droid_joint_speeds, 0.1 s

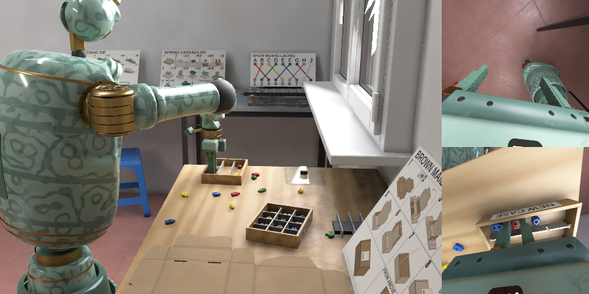R joints 102 -2 -113 67 -103 81 -92, 538 34 20, 0 0 -100, 69 72 0, 20. L joints 107 94 -94 132 126 -110 73, 347 402 131, 0 0 -100, 0 -100 0, 110. Torso joints 241. Base. Camera -311 -1260 574, 54 79 -29, 82 -57 -1

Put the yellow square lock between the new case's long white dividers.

[0.09, 0.01, 0.03, 0.05, 0.03, 0.06, 0.00, 0.71, 0.00, 0.00, 0.00, 0.00, 0.00, 0.00, 0.00, 0.00, 0.000, 0.000, 0.000, 0.00]
